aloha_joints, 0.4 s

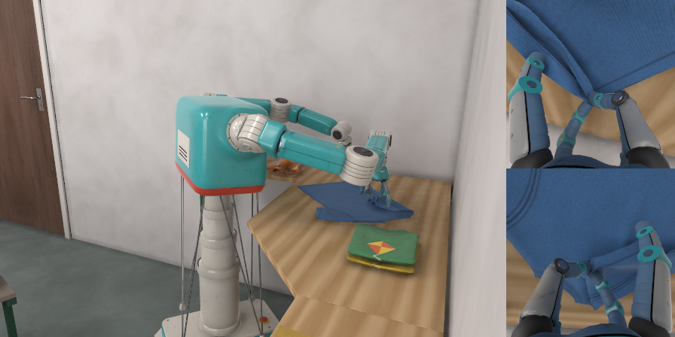R joints 60 55 -51 94 76 -96 44, 499 -292 47, -1 -1 -100, 100 4 -1, 0, tips 0 -7 120, 76 0 122, 0 5 119, -76 0 122. L joints 92 13 -89 53 -101 66 -117, 613 8 33, 34 1 -94, -94 -1 -34, 0, tips 0 7 120, 76 0 121, 0 -6 119, -75 0 122. Torso joints 368. Base. Camera -419 -1432 564, 35 89 -28, 93 -37 0
[1.603, 0.227, -1.551, 0.917, -1.758, 1.151, -2.041, 0.00, 0.000, 0.007, 0.120, 0.076, 0.000, 0.121, 0.000, -0.006, 0.119, -0.075, 0.000, 0.122, 1.043, 0.954, -0.883, 1.632, 1.334, -1.672, 0.772, 0.00, 0.000, -0.007, 0.120, 0.076, 0.000, 0.122, 0.000, 0.005, 0.119, -0.076, 0.000, 0.122, 0.368, 0.000, 0.000, 0.000]

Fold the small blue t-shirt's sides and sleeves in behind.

[1.603, 0.227, -1.552, 0.917, -1.759, 1.151, -2.040, 0.00, 0.000, -0.013, 0.104, 0.076, 0.000, 0.122, 0.000, 0.020, 0.097, -0.075, 0.000, 0.122, 1.029, 0.958, -0.884, 1.652, 1.327, -1.665, 0.786, 0.00, 0.000, 0.012, 0.105, 0.076, 0.000, 0.122, 0.000, -0.021, 0.096, -0.076, 0.000, 0.122, 0.368, 0.000, 0.000, 0.000]
